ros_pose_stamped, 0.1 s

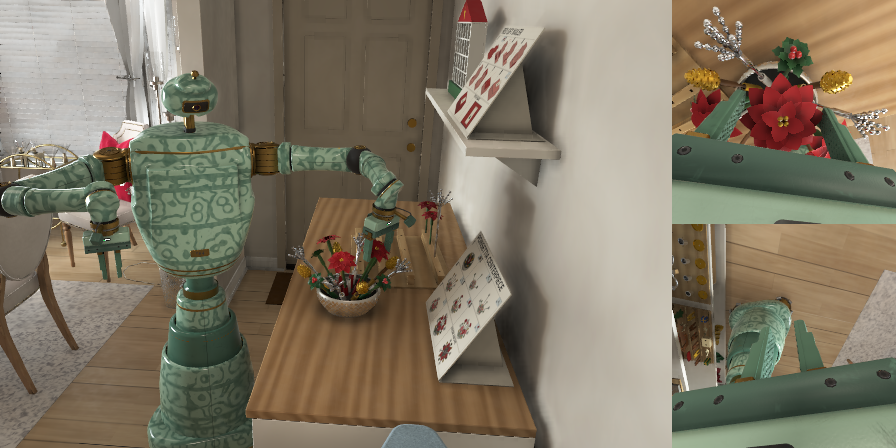R 393 -241 1046, 0 1 -100, 7 -100 -1, 25. L 445 497 1049, -13 -5 -99, 49 -87 -2, 84. Base. Camera 1822 -70 1691, -89 28 -35, 29 96 2
right_pose: {position: {x: 0.3930, y: -0.2412, z: 1.0459}, orientation: {x: -0.999, y: -0.036, z: 0.000, w: 0.004}}
right_gripper: {position: 0.0247}
left_pose: {position: {x: 0.4445, y: 0.4969, z: 1.0494}, orientation: {x: 0.964, y: 0.255, z: -0.068, w: 0.006}}
left_gripper: {position: 0.0837}
base: {forward: 0.0000, left: 0.0000, turn_left: 0.000}

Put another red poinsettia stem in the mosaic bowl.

right_pose: {position: {x: 0.3929, y: -0.2411, z: 1.0459}, orientation: {x: -0.999, y: -0.037, z: 0.000, w: 0.004}}
left_pose: {position: {x: 0.4422, y: 0.4961, z: 1.0439}, orientation: {x: 0.965, y: 0.255, z: -0.068, w: 0.004}}
left_gripper: {position: 0.0799}
